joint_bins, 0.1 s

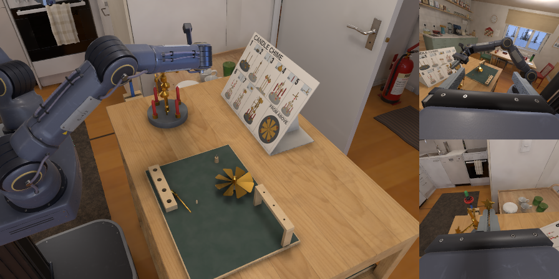R joints -15 57 0 60 51 63 80, 596 99 269, -3 91 -41, 100 3 0, 3. L joints -39 -32 -65 102 38 92 92, 282 293 459, 35 -93 -9, -92 -36 12, 110. Torso joints 576. Base. Camera 245 -930 827, 31 68 -66, 90 -43 -1

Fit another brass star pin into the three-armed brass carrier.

129 128 128 129 128 127 126 11 128 128 128 128 128 128 128 255 128 128 128 128
